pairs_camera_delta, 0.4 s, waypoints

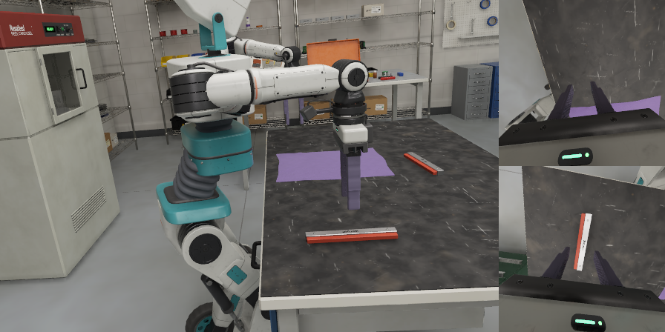R 218 67 890, 9 94 31, 4 -32 95, 60. L 182 -181 1656, 9 94 32, 99 -6 -10, 44. Base. Camera 606, -9 -95 -31

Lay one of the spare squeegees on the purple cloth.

R: position x=+8 y=+75 z=+23 rotation rx=-0.1 ry=+0.3 rz=+0.6 | L: position x=+0 y=+0 z=+0 rotation rx=-0.1 ry=+0.0 rz=+0.0
